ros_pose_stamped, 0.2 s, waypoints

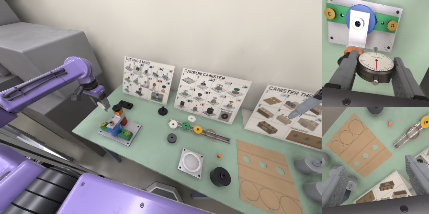R 352 -330 417, 0 0 -100, 64 77 0, 94. L 421 414 225, 0 -1 -100, 14 99 -1, 55. Base. Camera 126 19 649, 63 16 -76, 24 -97 0
right_pose: {position: {x: 0.3517, y: -0.3297, z: 0.4174}, orientation: {x: -0.342, y: -0.940, z: 0.000, w: 0.001}}
right_gripper: {position: 0.0940}
left_pose: {position: {x: 0.4210, y: 0.4138, z: 0.2253}, orientation: {x: 0.071, y: 0.997, z: -0.003, w: 0.002}}
left_gripper: {position: 0.0549}
base: {forward: 0.0000, left: 0.0000, turn_left: 0.000}

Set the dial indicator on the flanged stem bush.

right_pose: {position: {x: 0.3519, y: -0.3296, z: 0.4172}, orientation: {x: -0.342, y: -0.940, z: 0.000, w: 0.000}}
left_pose: {position: {x: 0.3800, y: 0.3766, z: 0.2342}, orientation: {x: 0.071, y: 0.997, z: -0.001, w: 0.000}}
left_gripper: {position: 0.0447}
base: {forward: 0.0002, left: 0.0000, turn_left: 0.000}
